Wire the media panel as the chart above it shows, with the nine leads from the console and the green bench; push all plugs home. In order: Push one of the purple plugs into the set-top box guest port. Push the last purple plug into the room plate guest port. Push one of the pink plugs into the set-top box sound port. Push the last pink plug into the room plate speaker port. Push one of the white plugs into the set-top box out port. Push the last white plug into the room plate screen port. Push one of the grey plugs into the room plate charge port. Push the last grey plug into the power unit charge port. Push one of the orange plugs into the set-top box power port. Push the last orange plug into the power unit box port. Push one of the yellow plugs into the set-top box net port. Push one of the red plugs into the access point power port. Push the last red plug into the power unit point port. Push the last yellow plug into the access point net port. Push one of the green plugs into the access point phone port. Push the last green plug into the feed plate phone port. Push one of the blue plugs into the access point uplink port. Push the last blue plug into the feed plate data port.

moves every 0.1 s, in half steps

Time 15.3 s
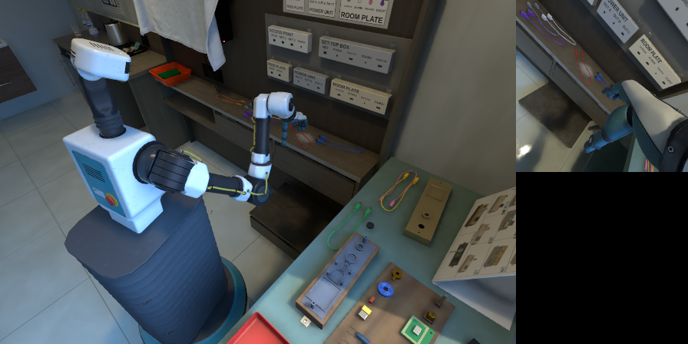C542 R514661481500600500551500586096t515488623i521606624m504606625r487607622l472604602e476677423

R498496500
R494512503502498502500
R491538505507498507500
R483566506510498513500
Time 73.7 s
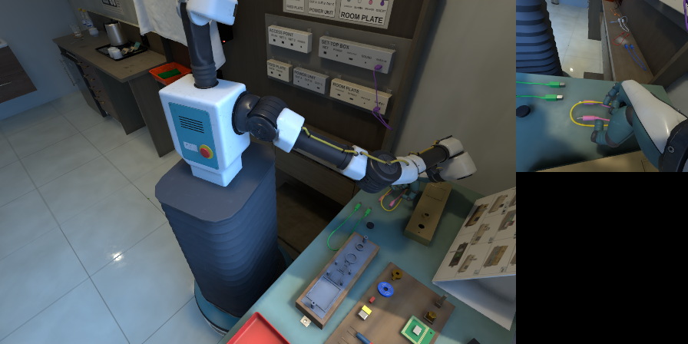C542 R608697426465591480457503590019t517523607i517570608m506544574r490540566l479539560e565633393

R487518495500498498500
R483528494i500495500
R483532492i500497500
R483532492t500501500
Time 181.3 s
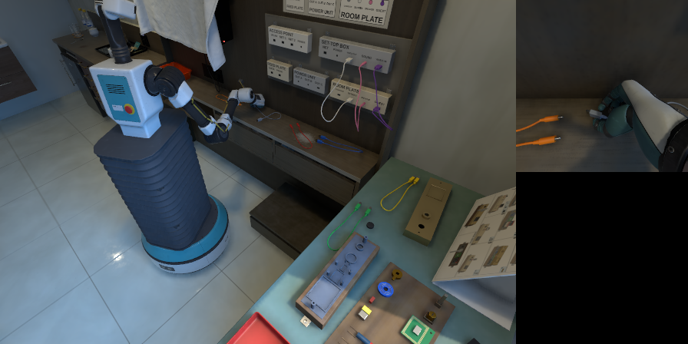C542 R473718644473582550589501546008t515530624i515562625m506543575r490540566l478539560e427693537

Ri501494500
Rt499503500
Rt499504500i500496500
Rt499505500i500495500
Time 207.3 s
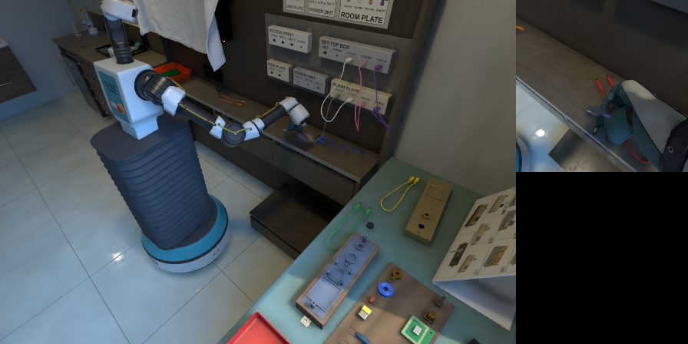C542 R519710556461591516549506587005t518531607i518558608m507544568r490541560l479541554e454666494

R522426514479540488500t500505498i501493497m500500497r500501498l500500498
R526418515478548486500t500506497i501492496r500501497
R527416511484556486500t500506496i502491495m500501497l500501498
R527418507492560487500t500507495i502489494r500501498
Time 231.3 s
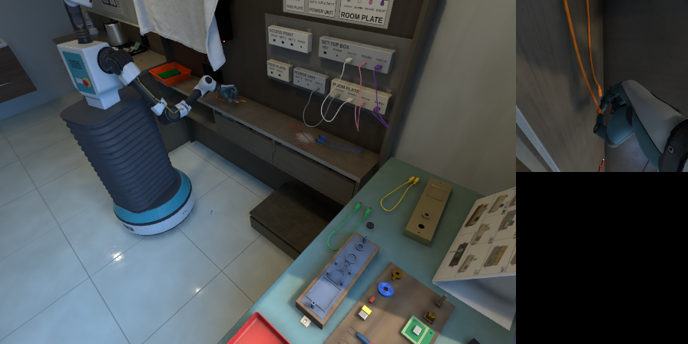C542 R446713648563568463547504588001t518534606i521555609m506545563r490543556l478542551e358690582

B499497500
B498493499
B498488498
B497483497
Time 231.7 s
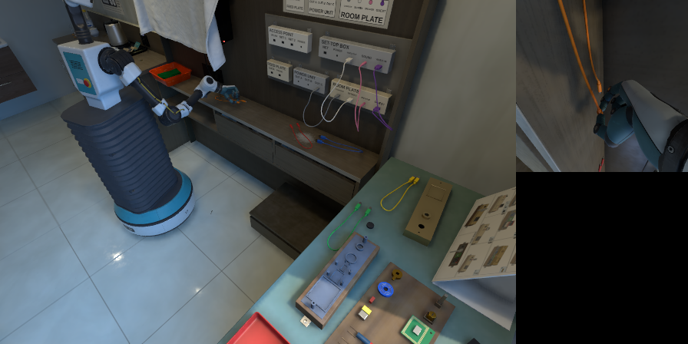C542 R448713645563568463547504588001t518534606i521555609m506545563r490543556l478542551e361690579

B495478497
B494474496
B493469495
B492465495
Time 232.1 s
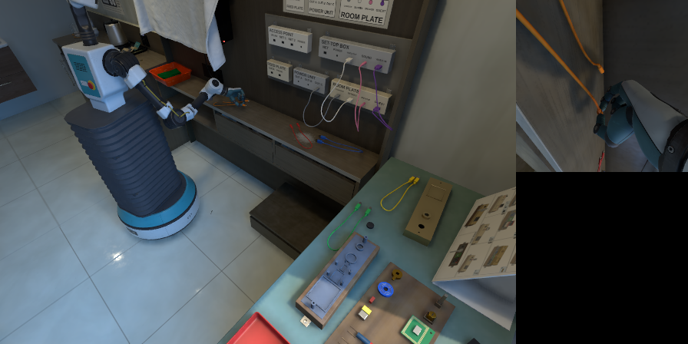C542 R459713635563568462548504587001t518534606i521555609m506545563r490543556l478542551e369690571

B491462495
B490459494
B490456493
B490455493
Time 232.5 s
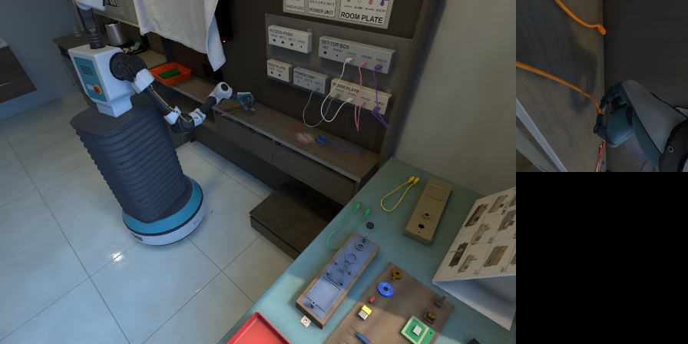C542 R471713621562568461550504587001t518534606i521555609m506545563r490543556l478542551e382690557

R498496500 B489453493
B488451493
B488451492
B489452492
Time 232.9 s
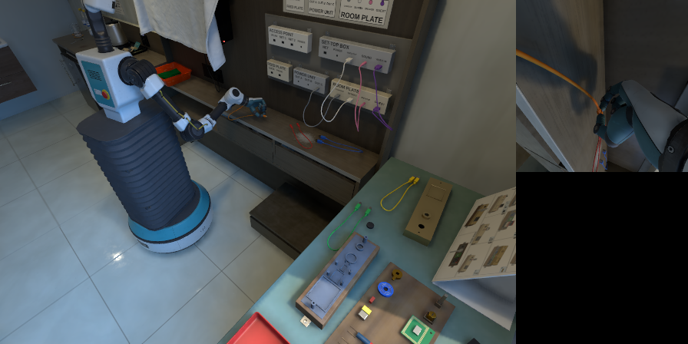C542 R488713602561568460552504585001t518534606i521555609m506545563r490543556l478542551e397690540

B489452493
Rt501504497i500492494 B489453493
B490454493
B490456493
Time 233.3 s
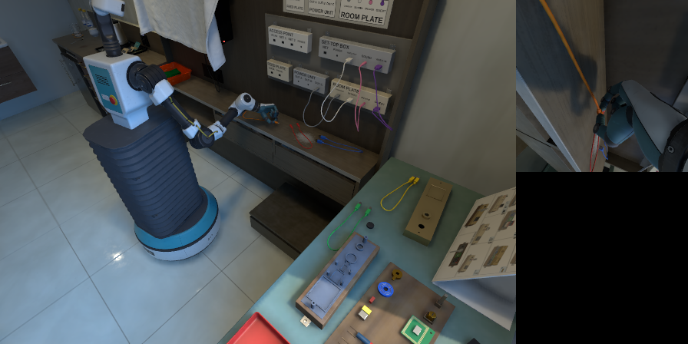C542 R506713582560568458554504584001t519534606i521555608m506545563r490543556l478542551e412690524

B490459494
B491462495
B492465495
B493469495
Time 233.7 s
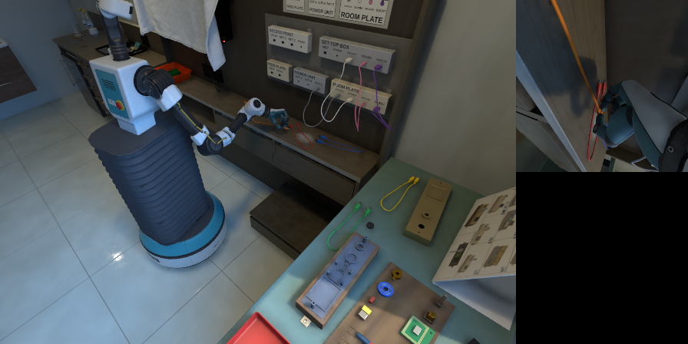C542 R518713567559568457555504583001t519534606i521555608m506545563r490543556l478542551e423690510

B494474496
B495478497
B496482497
B497487498
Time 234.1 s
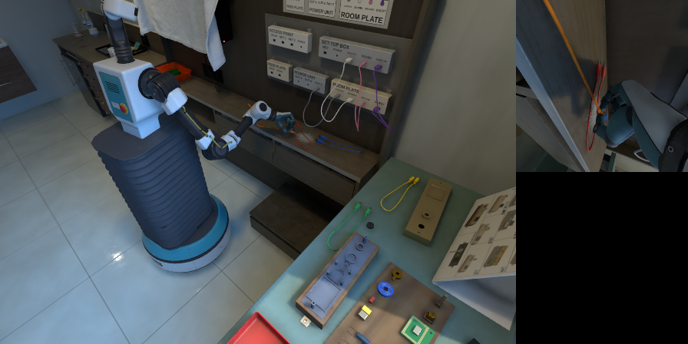C542 R525713558559568457556504583001t519534606i521555608m506545563r490543556l478542551e430690502

B499492499
hold
hold
hold
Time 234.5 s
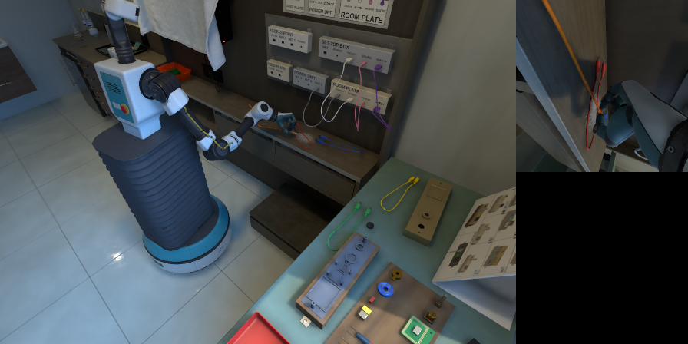C542 R525713557559568457556504583001t519534606i521555608m506545563r490543556l478542551e432690500

hold
hold
R497466508498500496500
R494432519493502491500
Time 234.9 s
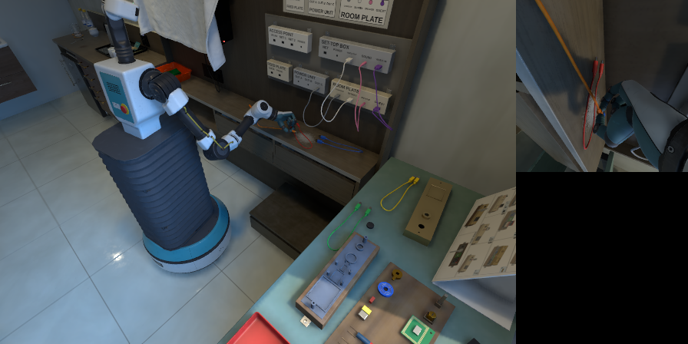C542 R525709558560567456556504583001t519534606i521555608m506545563r490543556l478542551e432690501

R489400523490504487500i500491494
R484386520486504487500i500492495
R481376512483504488500t500504498
R480376500479504490500t500506497i501491494
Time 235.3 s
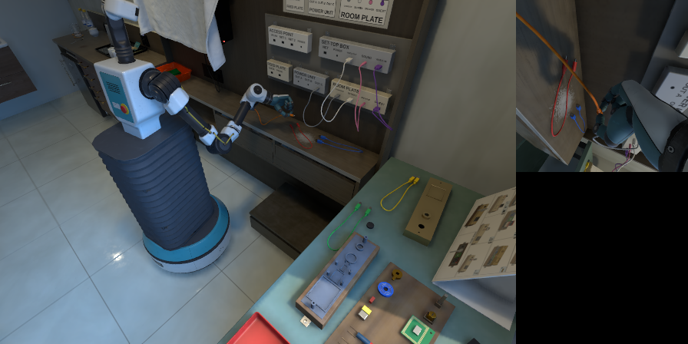C542 R523689561564558449558507581001t519534607i520555608m506545563r490543556l478542551e434690511

R479376490473502495500t500507496i501489493
R480376484466498500500t501509494i502488492
R485386478456492505500t501511493i503487491
R493398473451486510500t501513492i502486490
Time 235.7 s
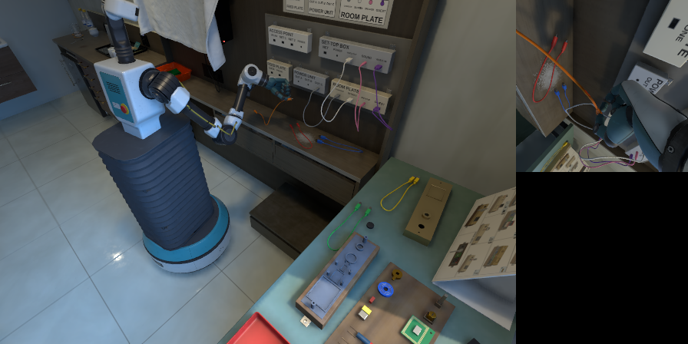C542 R520662557566541438556529578001t519534607i519554608m506545563r490543556l478542551e440685522

R503416470449482514500
R511430469447478516500t501512493i503487491m500501499
R521440469447474516500t501507496i502491495r500500499l500500499
R527448473449470516500t500505497i501493496
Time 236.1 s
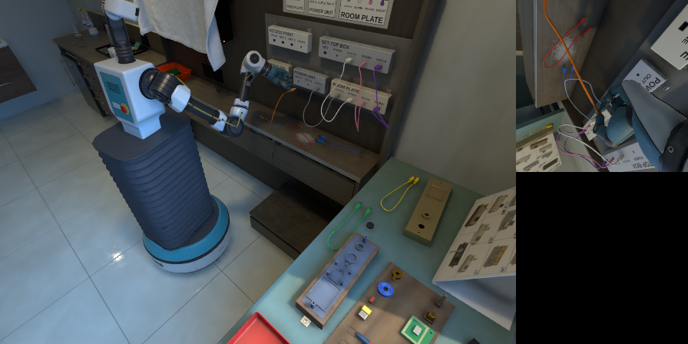C542 R524648551573526437538561569001t519534607i522554608m506545562r490543556l478542551e449677526

R533452474451468516500t500505496i500492495
R537454474453466515500t500507495i499490493
R543454473453464515500t501509494
R547452472455462513500t501510493i503488492l501500501
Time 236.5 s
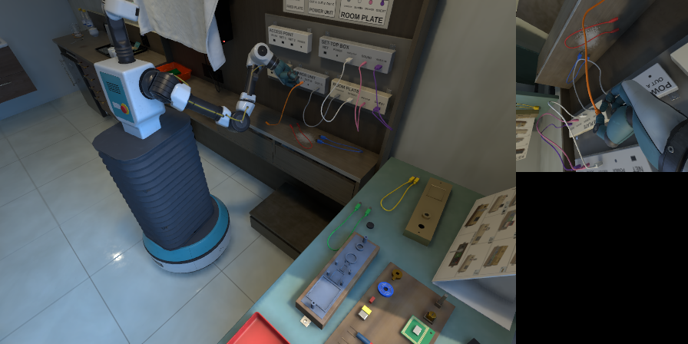C542 R533639546585515450515585551001t519534607i519554608m506545562r490543555l478542550e457669523

R551450474457462511500t501512493i503487491
R554446476457460509500t501513492i503486490
R558444477457460507500t501511493i503487491
R562438477458458505500t501510494i503489493
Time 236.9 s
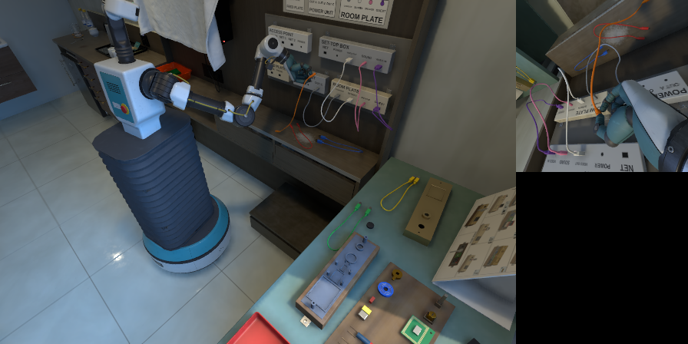C542 R546629542596509472498597524001t519534607i519554608m506545562r490543556l478542551e464659519

R562434479460458503500t500508495i502490494
R560434483462460500500t500510494i502489493
R558444495470466499500t501511493i503488492
R553456508478476499500t501513492i502486490
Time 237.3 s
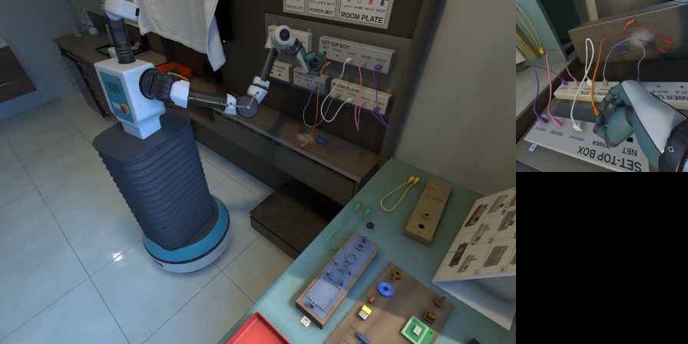C542 R557618540600506494494600501001t519534607i520554608m506545562r490543556l478542551e469649520

R541474522488486497500
R527488527t501516491i504484489
R512494519
Rt501512494i503487492
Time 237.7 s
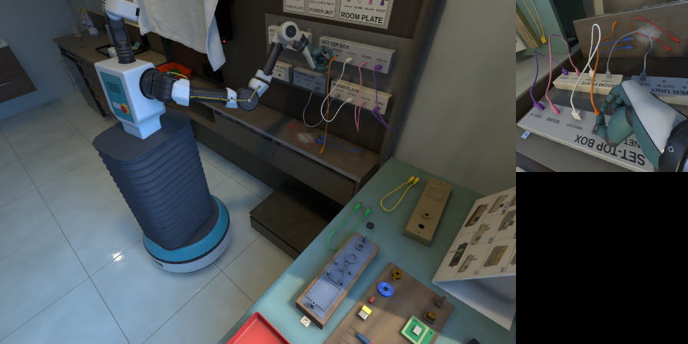C542 R565615545600505500495600496000t518534607i519553608m506545562r490543556l478542551e469644528

R496496500t500507496i502491495
hold
hold
hold
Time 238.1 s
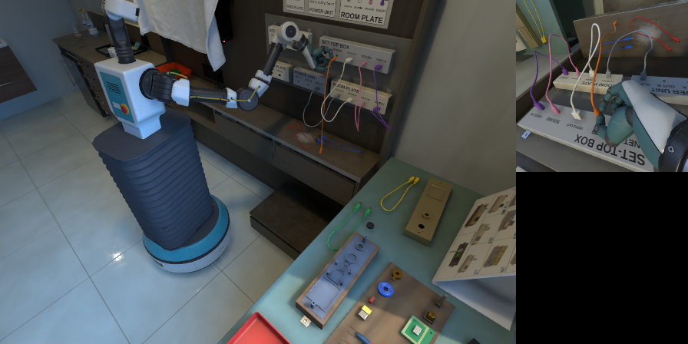C542 R565615545600505500495600496001t518534607i521554609m506545562r490543556l478542551e469644528

hold
hold
hold
hold
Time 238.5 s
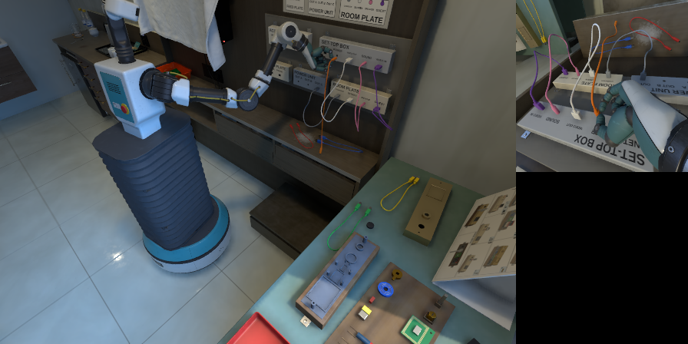C542 R565615545600505500495600496001t518534607i521554609m506545562r490543556l478542551e469644529

hold
hold
hold
hold
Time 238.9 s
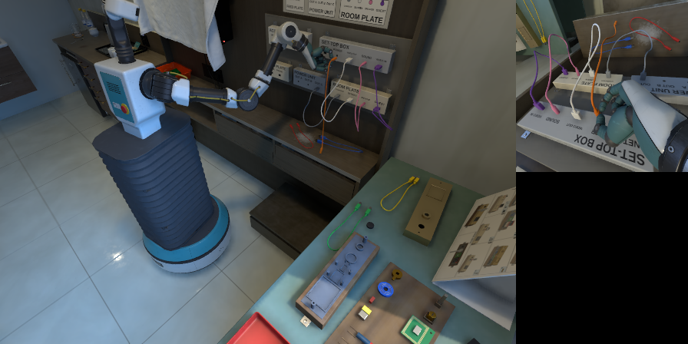C542 R565615545600505500495600496001t518534607i521554609m506545562r490543556l478542551e469644529

hold
hold
hold
hold
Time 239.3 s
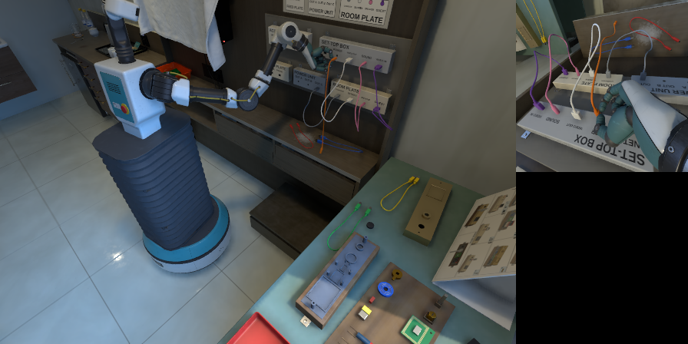C542 R565615545600505500495600496001t518534607i521554609m506545562r490543556l478542551e469644529

hold
Rt502507496i500490493
hold
hold
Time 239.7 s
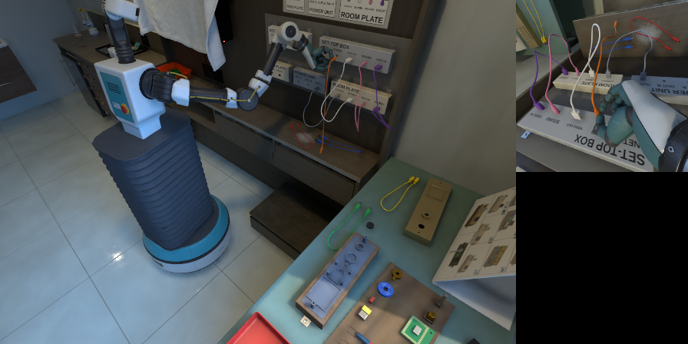C542 R565615545600505499495600496000t518534607i520553609m506545562r490543556l478542551e469644529

hold
hold
hold
hold
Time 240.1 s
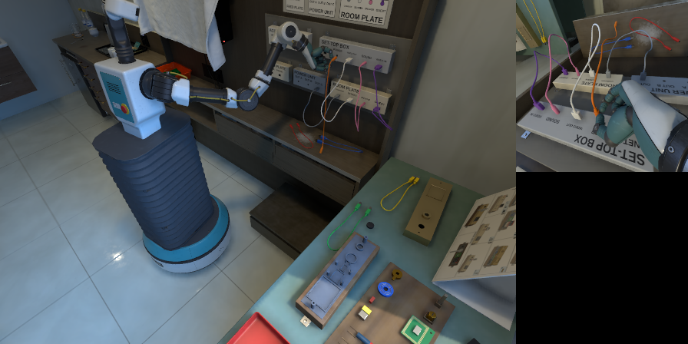C542 R565615545600505500495600496000t519534607i520553609m506545562r490543556l478542551e469644529

hold
hold
R496496504498506502500
R495496509496512502500
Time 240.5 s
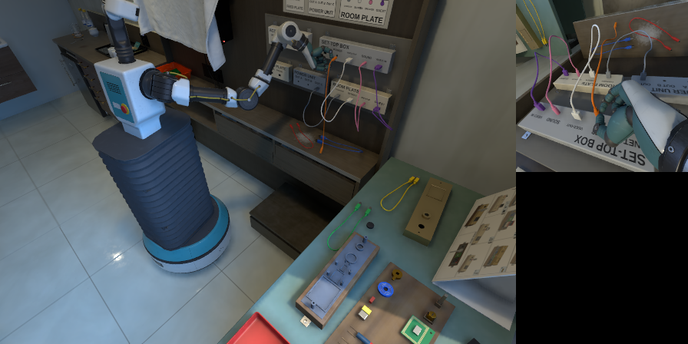C542 R565615545600506497494600495000t519534607i520553609m506545562r490543556l478542551e469644530

R496494515496514502500
R496494515496514502500
R495494509
hold
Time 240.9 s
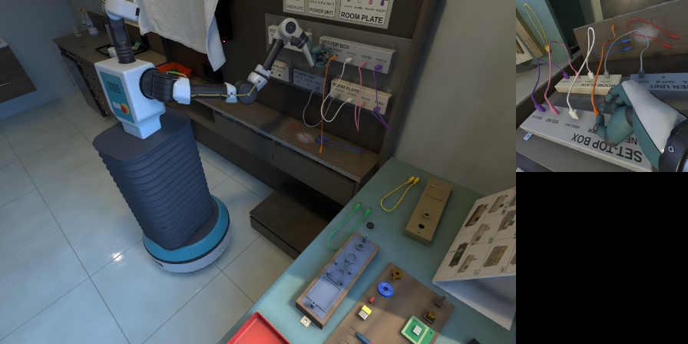C542 R564615548599507489492599493000t519534607i520553609m506545562r490543556l478542551e468641538

hold
hold
hold
hold
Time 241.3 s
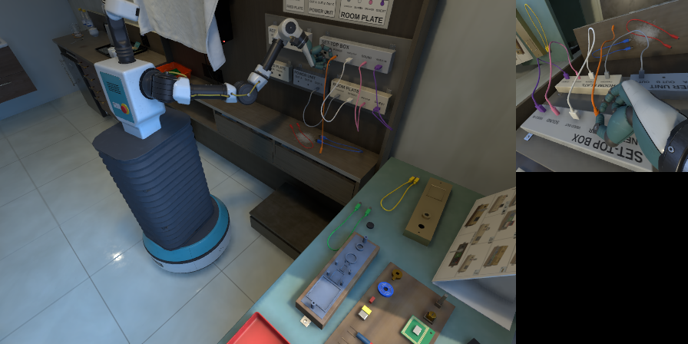C542 R564615547599507489492599494000t519534607i520553609m506545562r490543556l478542551e468641537

hold
hold
R494494499
hold
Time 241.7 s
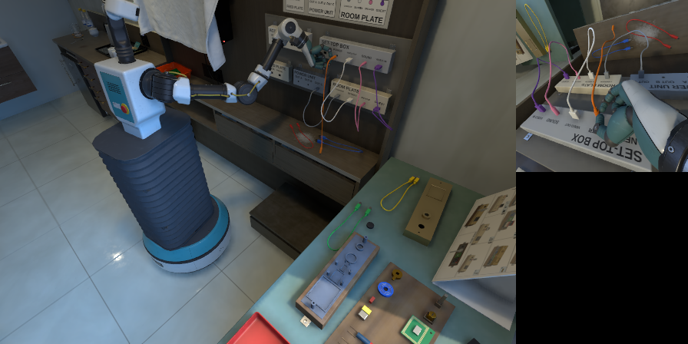C542 R564615547599507489492599494000t519534607i520553609m506545562r490543556l478542551e468641537

hold
hold
hold
hold
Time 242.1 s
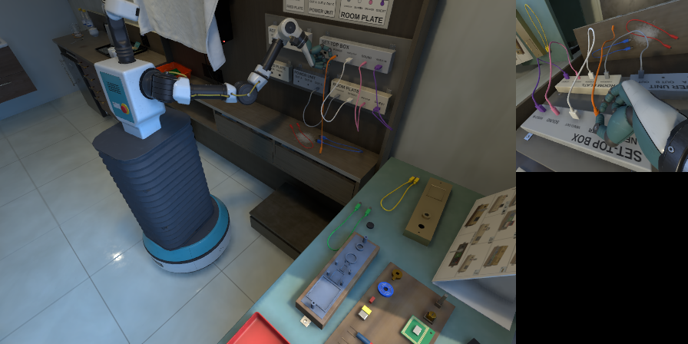C542 R564615547599507489492599494000t519534607i520553609m506545562r490543556l478542551e468641537

hold
hold
R498496500
R498496500500502500500
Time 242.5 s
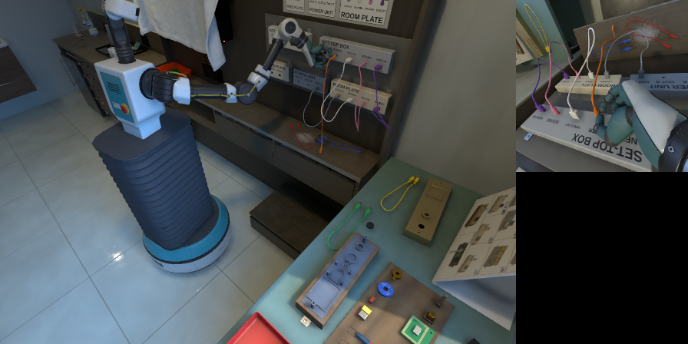C542 R564615547599507489492599494000t519534607i520553609m506545562r490543556l478542551e468641537

R498496502
R500496502
R500496502
R500496504
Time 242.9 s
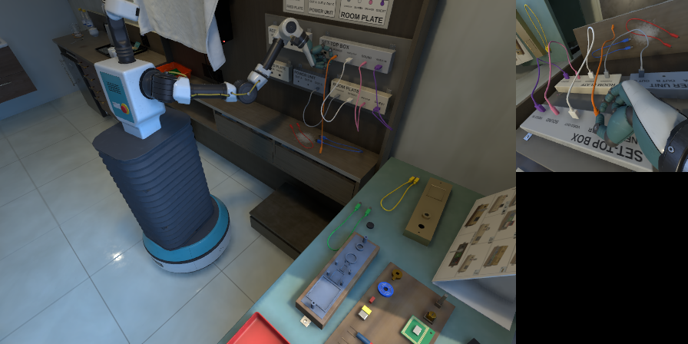C542 R565615548599507489492599494000t519534607i520553609m506545562r490543556l478542551e468640538

R500496504
R500496504
R502496504t499507497
R503496506t499508496i501490493
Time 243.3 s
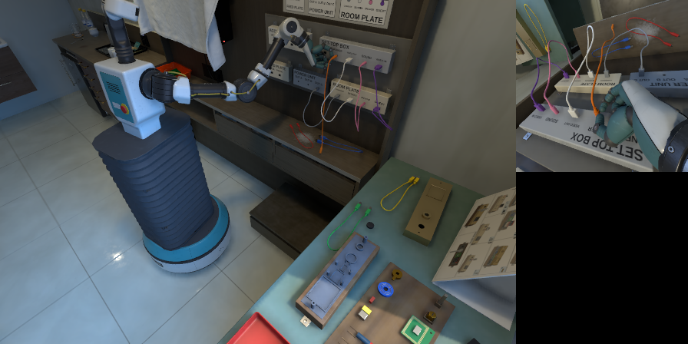C542 R565615548599507488492599494001t519534607i520553609m506545562r490543556l478542551e467640540

Rt500509495i502489492
Rt500511494i501492495
Rt501512494i501492495
Rt501514493i502490493
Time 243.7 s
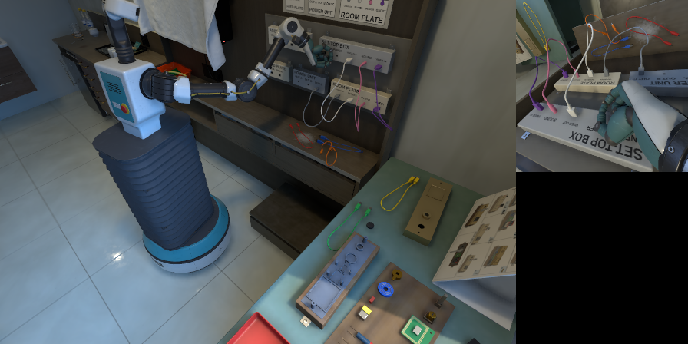C542 R566615549599507489492599494000t518538605i520549606m506545562r490543556l478542551e467639540

Rt501514492i502489492
Rt501514492
hold
Rt501510495i502492495m500501498r500501498l500501498
